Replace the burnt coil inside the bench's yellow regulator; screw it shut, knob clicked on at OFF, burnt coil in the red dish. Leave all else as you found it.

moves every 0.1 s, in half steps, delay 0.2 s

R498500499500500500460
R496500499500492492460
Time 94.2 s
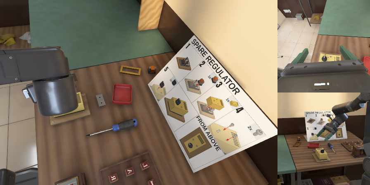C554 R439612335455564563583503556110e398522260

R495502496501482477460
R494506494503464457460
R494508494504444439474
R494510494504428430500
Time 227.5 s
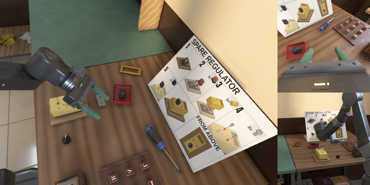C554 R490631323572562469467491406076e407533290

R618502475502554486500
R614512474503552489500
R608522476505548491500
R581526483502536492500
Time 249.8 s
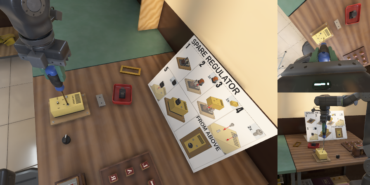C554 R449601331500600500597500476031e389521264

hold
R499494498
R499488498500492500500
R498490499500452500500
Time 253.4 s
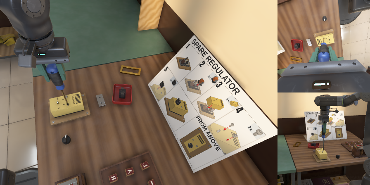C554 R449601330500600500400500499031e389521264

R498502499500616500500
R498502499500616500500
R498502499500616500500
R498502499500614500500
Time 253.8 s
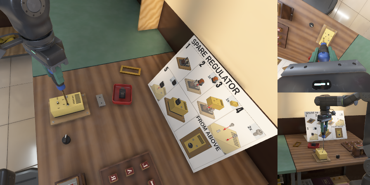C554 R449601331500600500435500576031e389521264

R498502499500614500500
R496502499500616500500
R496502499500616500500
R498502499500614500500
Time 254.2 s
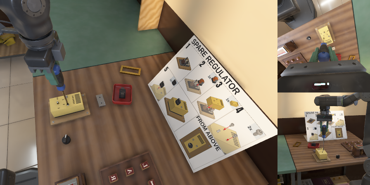C554 R449602331500600500515500599031e389521264

R498502499500614500500
R498502499500616500500
R499502498500616500500
R499502498500616500500
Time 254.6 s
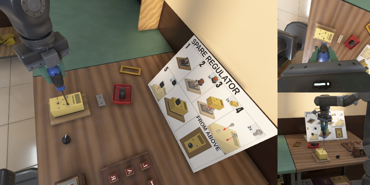C554 R449602331500600500585500553031e389521264

R498502499500608500500
R496502499500566500500
R496502499500524500500
hold
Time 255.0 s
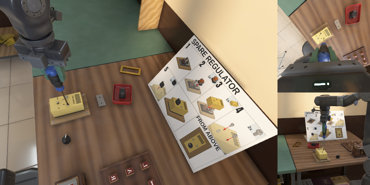C554 R449602331500600500597500476031e389521264

R498502499
hold
R498494499
R498488499500492500500
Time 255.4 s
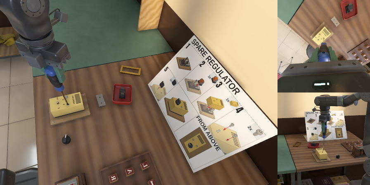C554 R449602331500600500596500472031e389521264

R497490497500452500500
R499496498500410500500
R498498499500392500500
R498498499500388500500
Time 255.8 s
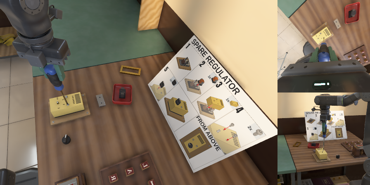C554 R449600331500600500600500507031e389521263

R498498499500386500500
R498498499500386500500
R498498499500388500500
R499498498500388500500
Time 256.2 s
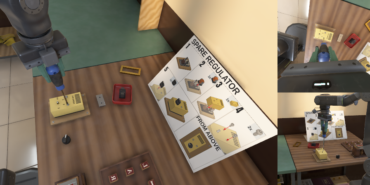C554 R449600331500600500559500581031e389521263

R499498498500386500500
R498498499500386500500
R498498499500388500500
R498500499500388500500
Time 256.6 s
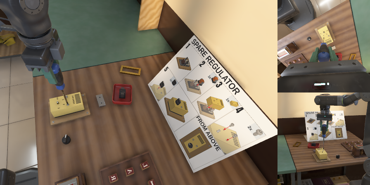C554 R449600331500600500477500597031e389521263

R499500498500386500500
R499498498500386500500
R498498499500388500500
R500498500501388498500
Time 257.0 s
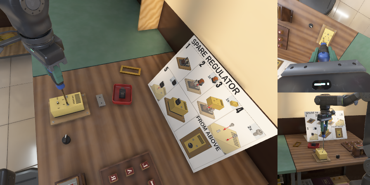C554 R449600330500600500411500546031e389521263

R500498500501386498500
R498498499500386500500
R498498499500386500500
R498498499501388498500
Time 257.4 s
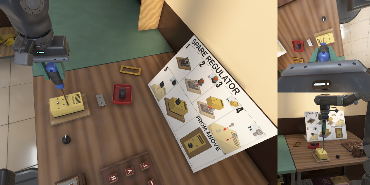C554 R449600331500600500408500462031e389521263

R499498498501388498500
R499500498500394500500
R498506499500434500500
R498512499500486500500
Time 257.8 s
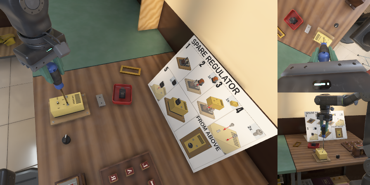C554 R449600331500600500467500406031e389521263

R496508499500544500500
R498502499500590500500
R498502499500610500500
R498502499500616500500
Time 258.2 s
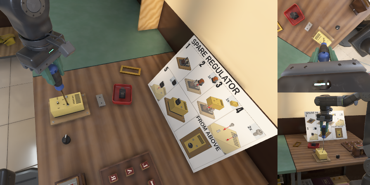C554 R449602331500600500444500417031e389521264

R498502499500616500500
R498502499502614501500
R498502499502614501500
R498502499500614500500
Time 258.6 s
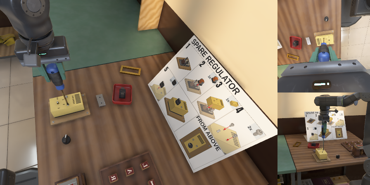C554 R449602331500600500401500489031e389521264

R498502499500614500500
R498502499500614500500
R498502499500614500500
R498502499500616500500
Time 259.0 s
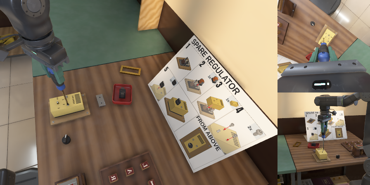C554 R449602331500600500427500568031e389521264

R498502499500616500500
R498502499500614500500
R498502499501614498500
R498502499501614498500
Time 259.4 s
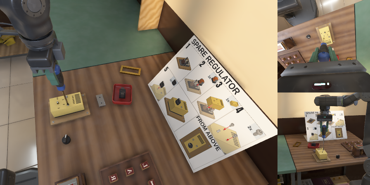C554 R449602331500600500505500600031e389521264

R499502498500614500500
R499502498502616501500
R498502499500616500500
R498502499500614500500
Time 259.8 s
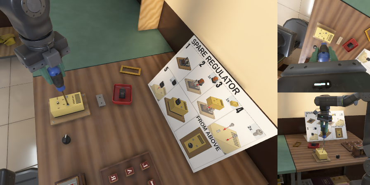C554 R449602331500600500579500561031e389521263

R498502499500614500500
R498502499500606500500
R498502499500566500500
R498502499500524500500
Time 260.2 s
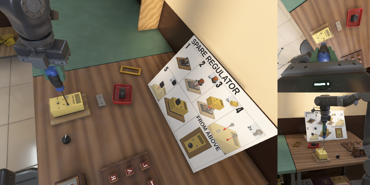C554 R449602331500600500598500481031e389521264

hold
hold
R498494499
R498488499500492500500
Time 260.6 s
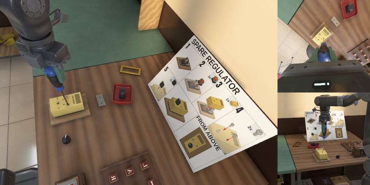C554 R449602331500600500596500471031e389521264

R498490499500452500500
R497496497500408500500
R499498498500390500500
R498498499500388500500
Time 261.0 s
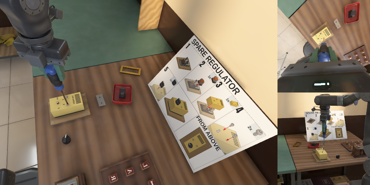C554 R449600331500600500600500507031e389521263

R498498499500388500500
R498498499500388500500
R499498498500388500500
R498498499500386500500
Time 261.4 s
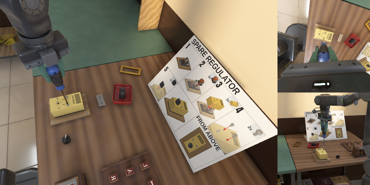C554 R449600331500600500560500580031e389521263

R498498499500386500500
R498498499500386500500
R499498498500388500500
R499498498500388500500
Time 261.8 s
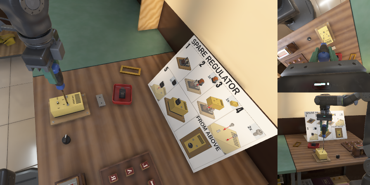C554 R449600331500600500477500597031e389521263

R498500499500386500500
R498500499501386498500
R498498499501388498500
R499498498500388500500
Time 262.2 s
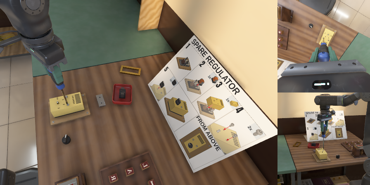C554 R449600331500600500411500546031e389521263

R498498499500386500500
R500498500500386500500
R498498499500386500500
R498498499501388498500
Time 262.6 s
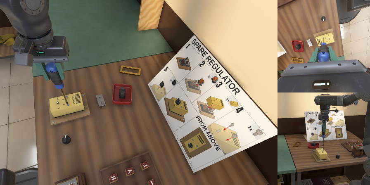C554 R449600331500600500408500462031e389521263

R498498499501388498500
R498500499500394500500
R498506499500434500500
R499510498500486500500
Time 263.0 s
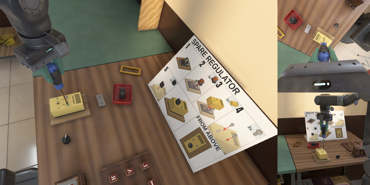C554 R449600331500600500467500406031e389521263

R499508498500544500500
R498504499500588500500
R498502499500606500500
R498502499500610500500
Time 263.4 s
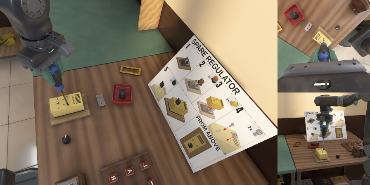C554 R449602331500600500445500417031e389521264

R498502499500612500500
R498502499500612500500
R498502499500612500500
R498502499502612501500
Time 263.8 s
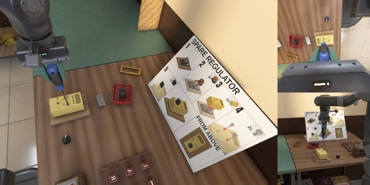C554 R449602331500600500401500485031e389521264

R498502499502612501500
R498502499500612500500
R498502499500612500500
R498502499500612500500
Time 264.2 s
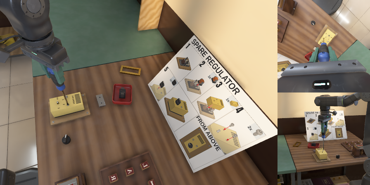C554 R449602330500600500423500564031e389521264

R498502499500612500500
R498502499500604500500
R498502499500566500500
hold
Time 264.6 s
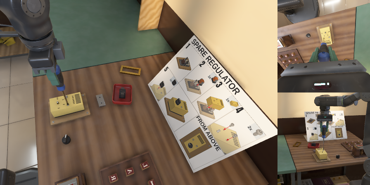C554 R449602331500600500494500600031e389521264

R498502499500506500500
hold
R498500499
R498492499
R498482499500496500500
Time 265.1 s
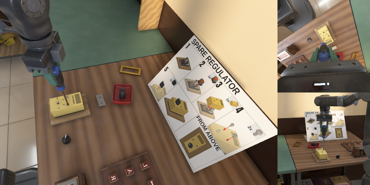C554 R449602331500600500504500600031e389521264

R496480505502458501500
R493488510502418501500
R491500516500400500500
R491500516500398500500
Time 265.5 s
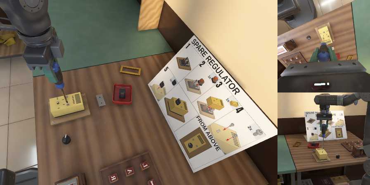C554 R448599332500600500472500596031e389521264

R493498515501398498500
R493498515501398498500
R492500514500398500500
R492500514500396500500
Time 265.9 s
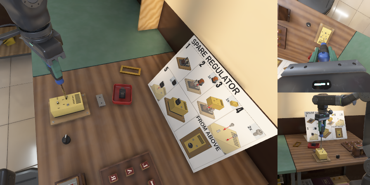C554 R447599336500600500412500548031e389521266

R494498513500396500500
R495498511500398500500
R496498505501398498500
R498498501501398498500
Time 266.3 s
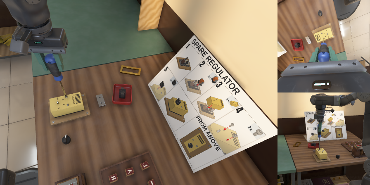C554 R446600339500600500404500472031e390522268

R498498499500398500500
R498498499500404500500
R499498498500440500500
hold
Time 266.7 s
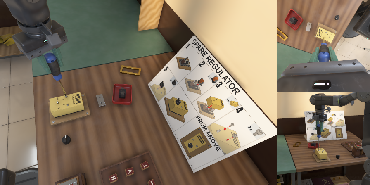C554 R446600339500600500450500413031e390522268

hold
R498498499500500500500
R498500499
R499506498
R497512497500506500500
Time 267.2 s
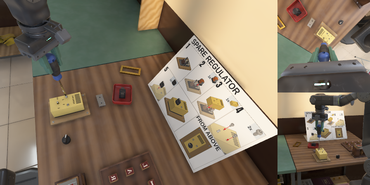C554 R446600339500600500458500409031e390522268

R499508498500546500500
R497504497500588500500
R498504499500606500500
R498502499500608500500
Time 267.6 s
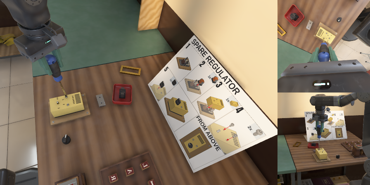C554 R446601339500600500430500428031e390522268

R498502499500610500500
R498502499500610500500
R498502499500610500500
R499502498500610500500
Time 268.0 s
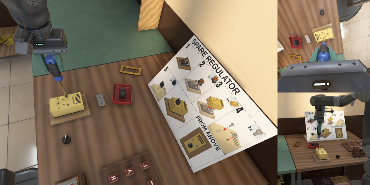C554 R446601339500600500400500503031e389522268

R499502498500610500500
R498502499500610500500
R498502499500610500500
R498502499500608500500
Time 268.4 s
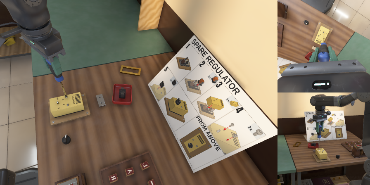C554 R445601339500600500435500576031e389522268

R498502499500608500500
R498502499500610500500
R499502498500610500500
R499502498500610500500
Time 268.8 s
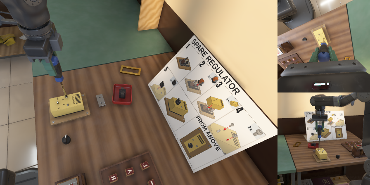C554 R445601339500600500512500599031e389522268

R499502498500610500500
R498502499500610500500
R498502499500610500500
R498502499500610500500
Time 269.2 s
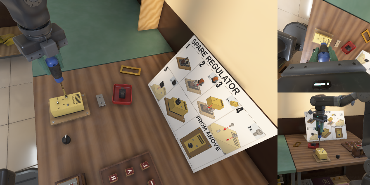C554 R445601339500600501581499558031e389522267

R501502498499610502500
R501502498499602502500
R498502499500564500500
hold
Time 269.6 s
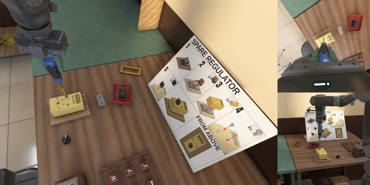C554 R446601339500600501598500481031e390522268

hold
hold
R498494499
R498488499500494500500
R499490498500452500500
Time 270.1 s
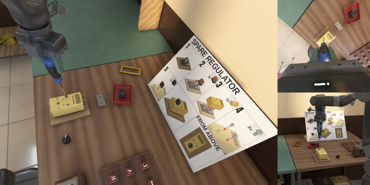C554 R446601339500600500596500472031e390522268

R499496498500408500500
R498498499500392500500
R498498499500388500500
R498498499500386500500
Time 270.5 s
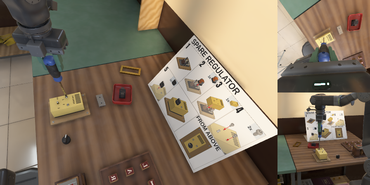C554 R446600339500600500598500518031e389522267

R499498498500388500500
R499498498500388500500
R499498498500386500500
R498498499500386500500
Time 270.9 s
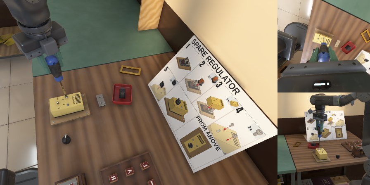C554 R446600339500600500551500586031e390522268

R498498499500388500500
R498498499501388498500
R499498498501386498500
R497498497500386500500
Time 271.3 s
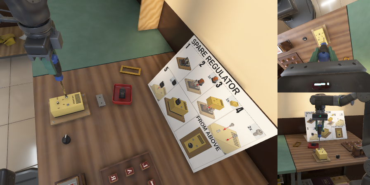C554 R446600339500600500467500594031e389522268

R499498498500388500500
R498498499500388500500
R498500499500386500500
R498500499501386498500
